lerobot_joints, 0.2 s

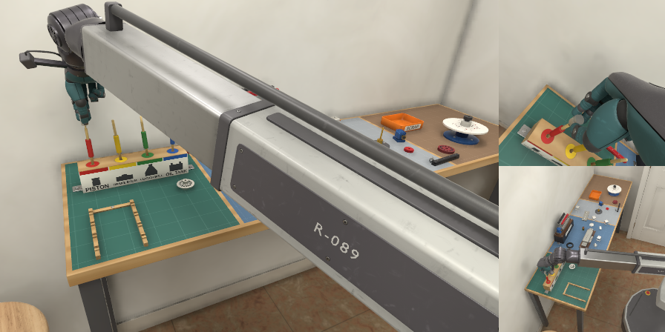R joints -37 100 291 -13 -66 23, 760 500 180, 0 0 -100, 96 27 0, 7, tips 15 36 121, 24 59 122, 7 57 123, -8 29 64, -17 31 56. Torso joints 522. Base. Camera -29 282 475, 86 -18 -48, -18 -98 4
{"j1.pos": -36.8, "j2.pos": 100.4, "j3.pos": 291.1, "j4.pos": -13.5, "j5.pos": -66.0, "j6.pos": 22.5, "grip.pos": 8, "thumb_x.pos": 14.7, "thumb_y.pos": 35.8, "thumb_z.pos": 121.3, "index_x.pos": 23.6, "index_y.pos": 58.7, "index_z.pos": 122.1, "middle_x.pos": 6.9, "middle_y.pos": 57.1, "middle_z.pos": 122.8, "ring_x.pos": -8.2, "ring_y.pos": 28.6, "ring_z.pos": 64.3, "little_x.pos": -17.2, "little_y.pos": 31.2, "little_z.pos": 56.5, "t1.pos": 522.1, "forward.pos": 0.0, "left.pos": 0.0, "turn_left.pos": 0.0}

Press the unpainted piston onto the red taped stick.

{"j1.pos": -36.9, "j2.pos": 100.2, "j3.pos": 287.3, "j4.pos": -13.6, "j5.pos": -65.9, "j6.pos": 22.7, "grip.pos": 0, "thumb_x.pos": 15.4, "thumb_y.pos": 53.8, "thumb_z.pos": 114.2, "index_x.pos": 22.1, "index_y.pos": 51.1, "index_z.pos": 120.2, "middle_x.pos": 5.4, "middle_y.pos": 47.7, "middle_z.pos": 118.1, "ring_x.pos": -8.2, "ring_y.pos": 28.7, "ring_z.pos": 63.5, "little_x.pos": -16.5, "little_y.pos": 31.4, "little_z.pos": 57.1, "t1.pos": 522.1, "forward.pos": 0.0, "left.pos": 0.0, "turn_left.pos": 0.0}
